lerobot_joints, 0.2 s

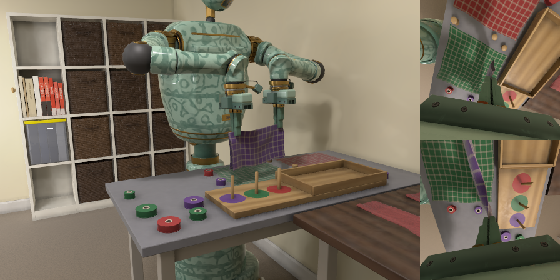R joints 82 49 -90 122 108 -104 20, 395 -191 963, 4 -1 -100, 100 -6 4, 2. L joints 75 15 -81 103 110 -119 32, 405 9 965, 3 -2 -100, 100 -5 3, 2. Torso joints 368. Base. Camera 1175 -952 1155, -75 63 -20, 64 76 -2
{"right_j1.pos": 82.2, "right_j2.pos": 48.5, "right_j3.pos": -89.6, "right_j4.pos": 121.7, "right_j5.pos": 107.6, "right_j6.pos": -104.3, "right_j7.pos": 19.8, "right_grip.pos": 2, "left_j1.pos": 74.9, "left_j2.pos": 15.4, "left_j3.pos": -80.6, "left_j4.pos": 103.3, "left_j5.pos": 110.0, "left_j6.pos": -119.0, "left_j7.pos": 32.2, "left_grip.pos": 2, "t1.pos": 367.9, "forward.pos": 0.0, "left.pos": 0.0, "turn_left.pos": 0.0}

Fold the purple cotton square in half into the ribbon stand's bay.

{"right_j1.pos": 83.2, "right_j2.pos": 43.1, "right_j3.pos": -90.4, "right_j4.pos": 118.8, "right_j5.pos": 106.5, "right_j6.pos": -104.8, "right_j7.pos": 25.1, "right_grip.pos": 0, "left_j1.pos": 74.1, "left_j2.pos": 18.9, "left_j3.pos": -78.9, "left_j4.pos": 103.3, "left_j5.pos": 108.1, "left_j6.pos": -119.0, "left_j7.pos": 25.7, "left_grip.pos": 0, "t1.pos": 367.9, "forward.pos": -0.1, "left.pos": 0.0, "turn_left.pos": 0.0}
